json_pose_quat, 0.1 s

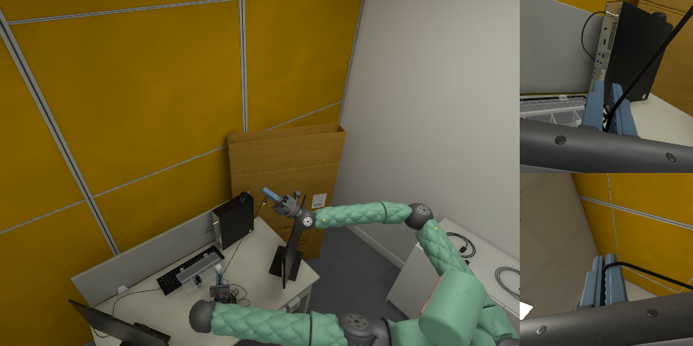R 486 621 903, 14 83 54, 49 41 -77, 2. L 523 881 178, 95 27 13, 27 -96 0, 8. Camera -384 524 1702, 77 11 -63, 14 -99 1
{"right": {"position": [0.486, 0.621, 0.903], "rotation": [0.839, -0.476, -0.060, -0.257], "gripper": 0.002}, "left": {"position": [0.523, 0.881, 0.178], "rotation": [0.106, -0.652, -0.089, -0.745], "gripper": 0.008}}

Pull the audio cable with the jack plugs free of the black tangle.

{"right": {"position": [0.487, 0.619, 0.911], "rotation": [0.838, -0.475, -0.061, -0.260], "gripper": 0.000}, "left": {"position": [0.523, 0.882, 0.176], "rotation": [0.105, -0.651, -0.089, -0.747], "gripper": 0.009}}
